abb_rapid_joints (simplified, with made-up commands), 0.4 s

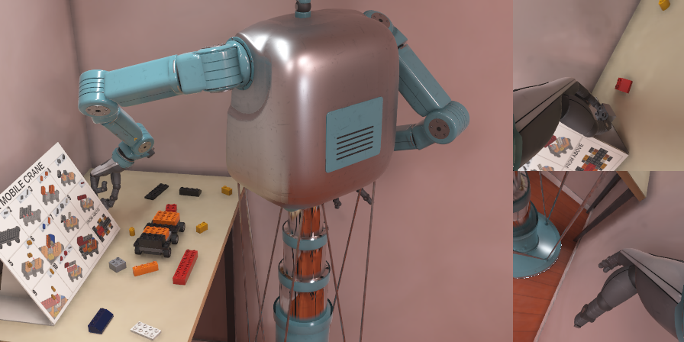R joints -51 14 -4 123 -2 -52 -10, 93 -275 -12, -28 -30 -91, 87 33 -38, 96, tips 15 -12 123, 21 106 124, 4 106 125. L joints 77 46 -124 93 -145 72 -69, 433 391 67, -18 24 -95, -78 -62 -1, 14, tips 15 -27 124, 15 -67 125, 7 -44 63. Torso joints 435. Base. Camera -1142 999 982, 72 -53 -45, -59 -80 -1
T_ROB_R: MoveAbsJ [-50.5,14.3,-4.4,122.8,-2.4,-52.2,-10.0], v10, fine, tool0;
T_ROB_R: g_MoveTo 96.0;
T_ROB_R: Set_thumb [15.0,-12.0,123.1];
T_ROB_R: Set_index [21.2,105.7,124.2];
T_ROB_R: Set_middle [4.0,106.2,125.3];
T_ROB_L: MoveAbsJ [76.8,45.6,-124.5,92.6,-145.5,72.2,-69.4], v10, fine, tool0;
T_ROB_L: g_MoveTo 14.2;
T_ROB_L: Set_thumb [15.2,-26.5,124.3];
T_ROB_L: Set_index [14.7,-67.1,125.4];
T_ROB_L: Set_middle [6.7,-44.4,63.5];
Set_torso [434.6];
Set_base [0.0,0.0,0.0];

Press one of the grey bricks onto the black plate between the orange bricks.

T_ROB_R: MoveAbsJ [-50.5,14.4,-4.3,122.8,-2.4,-52.2,-10.0], v10, fine, tool0;
T_ROB_R: Set_thumb [15.0,-11.9,123.1];
T_ROB_R: Set_index [21.2,105.6,124.3];
T_ROB_L: MoveAbsJ [74.6,45.9,-124.7,113.4,-147.8,90.3,-55.3], v300, fine, tool0;
T_ROB_L: g_MoveTo 0.0;
T_ROB_L: Set_thumb [16.8,-45.6,118.6];
T_ROB_L: Set_index [17.7,-49.0,119.7];
T_ROB_L: Set_middle [6.7,-44.3,63.4];
